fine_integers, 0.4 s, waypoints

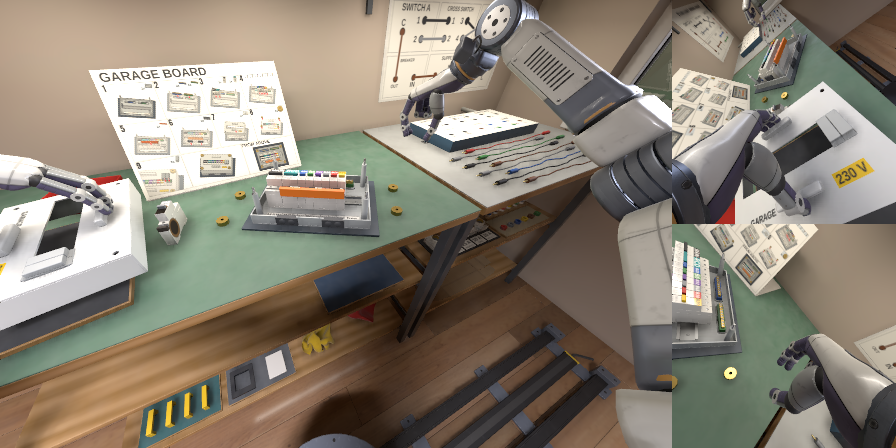R 692 -225 142, 0 0 -100, 73 68 0, 37, tips 15 21 124, 24 73 125, 7 73 125, -10 40 66, -21 39 60. L 424 444 97, 1 -2 -100, -53 85 -2, 96, tips 16 23 117, 21 -115 119, 4 -115 120, -13 -115 117, -28 -107 101. Base. Head -2 41. Camera 134 -2 338, 75 -3 -66, -4 -100 0
69205,-22495,14216,12592,28757,-30,3660,1515,2116,12417,2390,7267,12538,661,7285,12485,-959,3982,6606,-2142,3904,5975,42397,44425,9692,-8568,30159,-339,9600,1635,2268,11739,2091,-11494,11857,369,-11492,12041,-1275,-11483,11731,-2836,-10694,10058,0,0,0,-363,7196

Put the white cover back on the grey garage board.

69183,-22550,14221,12592,28756,-18,3754,1527,2050,12414,2388,7308,12536,658,7324,12483,-964,4022,6555,-2078,3943,5932,42876,43367,16985,-8820,30065,-366,9600,1312,111,12340,2080,-9917,12351,388,-10505,12236,-1243,-10955,11913,-2840,-10735,9991,-3,2,4,-356,7195
